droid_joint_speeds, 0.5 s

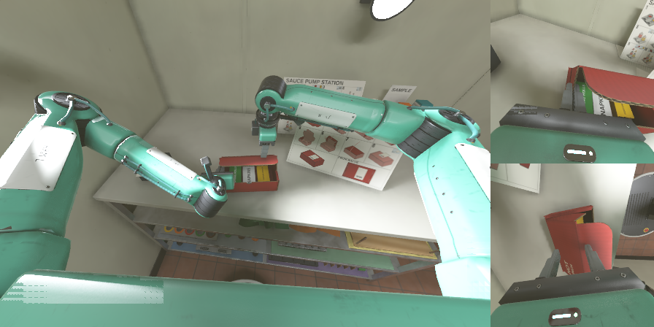R joints 91 24 -84 101 -96 93 -17, 576 -36 206, 13 1 -99, -99 -6 -13, 50. L joints 96 27 -128 131 11 -94 128, 545 121 114, 90 5 -43, 7 -100 4, 2. Torso joints 693. Base. Head 3 47. Camera 135 5 603, 67 4 -74, 5 -100 0

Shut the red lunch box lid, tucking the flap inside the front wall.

[-0.04, -0.04, -0.02, -0.06, 0.02, 0.00, -0.06, 0.54, 0.00, 0.00, 0.00, 0.00, 0.00, 0.00, 0.00, 1.00, 0.000, 0.000, 0.000, 0.000, 0.00, 0.00]
